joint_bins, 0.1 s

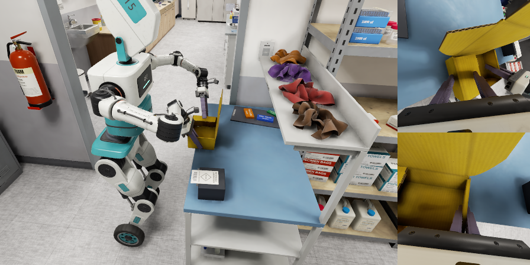R joints 87 23 -107 124 -133 84 -73, 427 -57 839, 50 1 -87, 1 -100 0, 8. L joints 64 65 -71 119 -86 56 -136, 432 142 897, 18 -58 -79, -10 -81 57, 60. Torso joints 336. Base. Camera 521 -1021 1621, -9 81 -58, 99 12 2

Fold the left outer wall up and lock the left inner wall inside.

128 128 128 128 129 128 128 1 140 117 120 133 111 145 152 120 127 128 128 128
